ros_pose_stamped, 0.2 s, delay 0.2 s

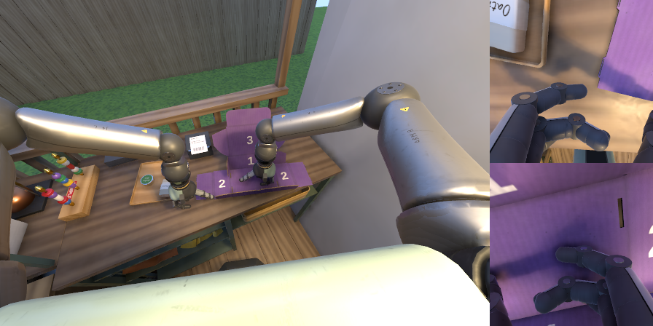R 502 -140 7, 7 -6 -100, -12 -99 5, 59, tips 0 -98 131, 23 -7 135, 0 -21 98, -23 -7 132. L 424 189 34, -1 13 -99, 11 -99 -13, 59, tips 0 98 131, 23 7 135, 0 22 97, -23 7 135. Base. Head -7 53. Camera 126 -8 658, 60 -8 -80, -12 -99 0
right_pose: {position: {x: 0.5017, y: -0.1397, z: 0.0073}, orientation: {x: 0.997, y: -0.060, z: 0.036, w: 0.028}}
right_gripper: {position: 0.0594}
right_thumb: {thumb_x: 0.0000, thumb_y: -0.0983, thumb_z: 0.1307}
right_index: {index_x: 0.0230, index_y: -0.0067, index_z: 0.1346}
right_middle: {middle_x: 0.0000, middle_y: -0.0212, middle_z: 0.0979}
right_ring: {ring_x: -0.0230, ring_y: -0.0072, ring_z: 0.1324}
left_pose: {position: {x: 0.4241, y: 0.1894, z: 0.0345}, orientation: {x: -0.996, y: -0.054, z: -0.001, w: 0.066}}
left_gripper: {position: 0.0592}
left_thumb: {thumb_x: 0.0000, thumb_y: 0.0985, thumb_z: 0.1306}
left_index: {index_x: 0.0230, index_y: 0.0069, index_z: 0.1348}
left_middle: {middle_x: 0.0000, middle_y: 0.0216, middle_z: 0.0973}
left_ring: {ring_x: -0.0230, ring_y: 0.0069, ring_z: 0.1350}
base: {forward: 0.0000, left: 0.0000, turn_left: 0.000}
head: {pan: -0.125, tilt: 0.925}

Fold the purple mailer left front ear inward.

right_pose: {position: {x: 0.5005, y: -0.1444, z: -0.0027}, orientation: {x: 0.996, y: -0.061, z: 0.035, w: 0.054}}
right_gripper: {position: 0.0446}
right_thumb: {thumb_x: 0.0000, thumb_y: -0.0900, thumb_z: 0.1372}
right_index: {index_x: 0.0230, index_y: -0.0064, index_z: 0.1348}
right_middle: {middle_x: 0.0000, middle_y: -0.0211, middle_z: 0.0978}
right_ring: {ring_x: -0.0230, ring_y: 0.0032, ring_z: 0.1401}
left_pose: {position: {x: 0.4159, y: 0.1549, z: 0.0273}, orientation: {x: -0.996, y: -0.054, z: 0.000, w: 0.066}}
left_gripper: {position: 0.0594}
left_thumb: {thumb_x: 0.0000, thumb_y: 0.0984, thumb_z: 0.1307}
left_index: {index_x: 0.0230, index_y: 0.0071, index_z: 0.1346}
left_middle: {middle_x: 0.0000, middle_y: 0.0216, middle_z: 0.0972}
left_ring: {ring_x: -0.0230, ring_y: 0.0071, ring_z: 0.1348}
base: {forward: 0.0000, left: 0.0001, turn_left: 0.000}
head: {pan: -0.127, tilt: 0.927}
